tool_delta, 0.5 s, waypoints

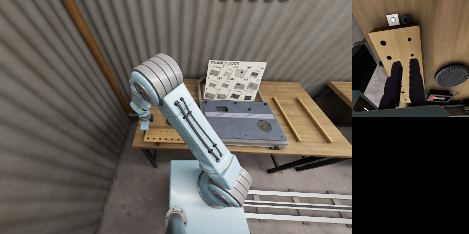R -175 636 384, 0 100 -1, -2 1 100, 13. Base. Head 0 55. Camera 740, 0 82 57, 100 0 0

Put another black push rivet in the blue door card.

R550505525500484507500
